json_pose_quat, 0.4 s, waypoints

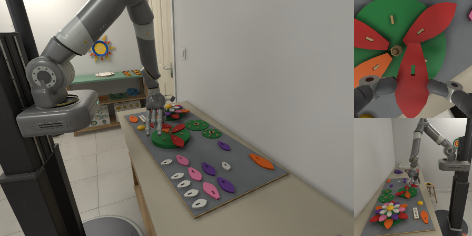R 434 214 108, 10 -7 -99, -41 -91 2, 45, tips 0 -36 158, 30 104 172, 0 32 160, -30 103 172. Base. Camera 362 -762 563, 15 91 -39, 98 -18 -3
{"arm": {"position": [0.434, 0.214, 0.108], "rotation": [0.023, 0.976, -0.209, 0.056], "gripper": 0.045, "thumb": [0.000, -0.036, 0.158], "index": [0.030, 0.104, 0.172], "middle": [0.000, 0.032, 0.160], "ring": [-0.030, 0.103, 0.172]}, "base": [0.000, 0.000, 0.000]}

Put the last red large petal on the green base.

{"arm": {"position": [0.409, 0.243, 0.071], "rotation": [0.017, 0.991, -0.120, 0.060], "gripper": 0.030, "thumb": [0.000, -0.034, 0.158], "index": [0.030, 0.105, 0.171], "middle": [0.000, 0.028, 0.158]}}
